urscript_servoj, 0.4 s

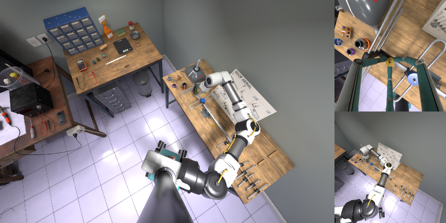R joints 80 28 -74 73 -103 82 -9, 670 -37 99, 16 19 -97, -60 -76 -25, 22, tips 0 -18 199, 14 9 198, -16 7 199. Torso joints 336. Base. Camera 72 14 1035, 33 13 -93, 36 -93 0
servoj([1.3913, 0.4853, -1.2860, 1.2697, -1.7909, 1.4272, -0.1573])
rq_move(223)
set_thumb([0.000, -0.018, 0.199])
set_index([0.014, 0.009, 0.198])
set_middle([-0.016, 0.007, 0.199])
set_torso([0.336])
set_base([0.000, 0.000, 0.0000])

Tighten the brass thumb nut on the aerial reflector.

servoj([1.3568, 0.4783, -1.2279, 1.2682, -1.8233, 1.4553, 0.8241])
rq_move(245)
set_thumb([0.000, -0.001, 0.193])
set_index([-0.005, 0.000, 0.192])
set_middle([0.003, -0.005, 0.192])
set_base([0.000, 0.000, -0.0002])
